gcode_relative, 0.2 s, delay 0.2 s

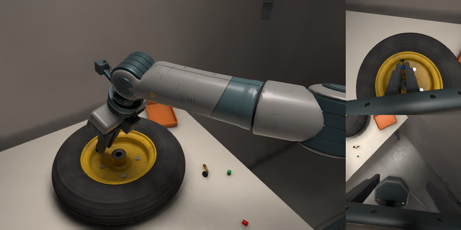R 629 -100 330, 0 0 -100, 0 -100 0, 128. L 937 281 87, 41 -11 -90, -33 -94 -4, 10. Camera 616 775 654, 22 -73 -64, -95 -30 1

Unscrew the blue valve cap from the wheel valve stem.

T2 G91 G1 X0.0 Y0.0 Z0.0 A-0.1 B0.1 C0.2 S25.5
